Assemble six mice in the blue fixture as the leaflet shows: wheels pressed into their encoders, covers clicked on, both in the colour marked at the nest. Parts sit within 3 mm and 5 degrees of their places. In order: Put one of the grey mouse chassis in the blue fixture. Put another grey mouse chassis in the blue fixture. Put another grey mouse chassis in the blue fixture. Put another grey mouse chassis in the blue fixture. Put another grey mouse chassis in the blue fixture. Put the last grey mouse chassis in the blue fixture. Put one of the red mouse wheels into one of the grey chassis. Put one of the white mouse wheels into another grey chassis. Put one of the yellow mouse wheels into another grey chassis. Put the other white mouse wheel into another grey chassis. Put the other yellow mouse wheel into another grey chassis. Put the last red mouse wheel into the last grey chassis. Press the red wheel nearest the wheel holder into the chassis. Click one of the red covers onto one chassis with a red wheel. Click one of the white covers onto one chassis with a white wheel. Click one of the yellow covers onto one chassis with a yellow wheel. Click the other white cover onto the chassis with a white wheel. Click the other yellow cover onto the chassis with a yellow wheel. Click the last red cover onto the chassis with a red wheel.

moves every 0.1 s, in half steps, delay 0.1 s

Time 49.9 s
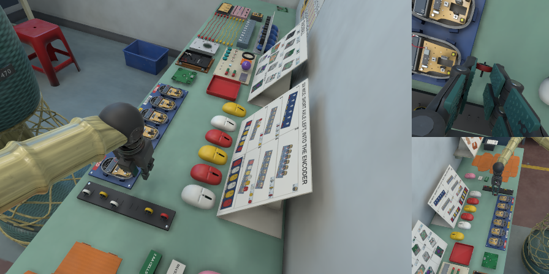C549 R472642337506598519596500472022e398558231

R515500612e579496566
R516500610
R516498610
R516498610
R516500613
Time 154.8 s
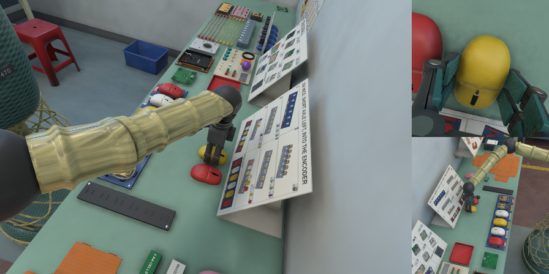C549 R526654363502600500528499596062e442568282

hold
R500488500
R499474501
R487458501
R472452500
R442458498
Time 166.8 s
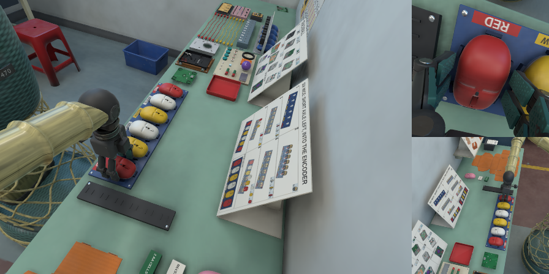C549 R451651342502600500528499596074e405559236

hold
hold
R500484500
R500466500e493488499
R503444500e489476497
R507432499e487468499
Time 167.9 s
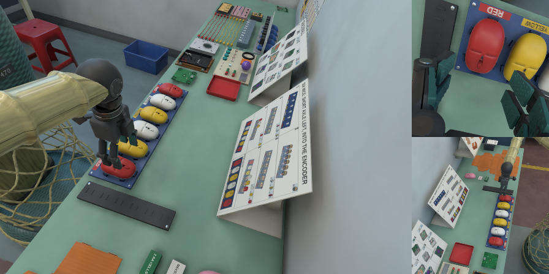C549 R457631340502600501528499596074e402549236

hold
hold
hold
hold
hold
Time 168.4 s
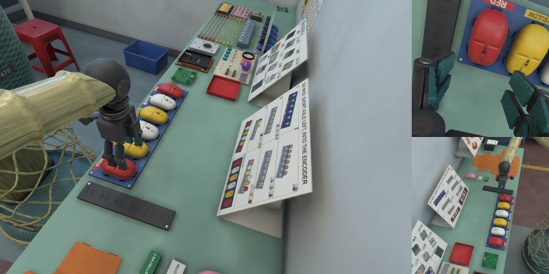C549 R460630339502600500528499596074e402549236

hold
hold
hold
hold
hold
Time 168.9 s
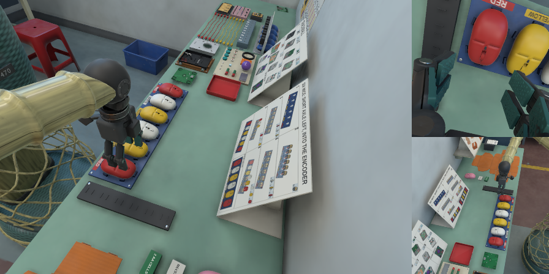C549 R460630339502600500528499596074e402549236

hold
hold
hold
hold
hold
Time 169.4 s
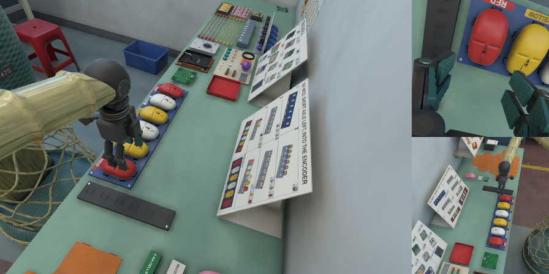C549 R460630339502600500528499596074e402549236

done
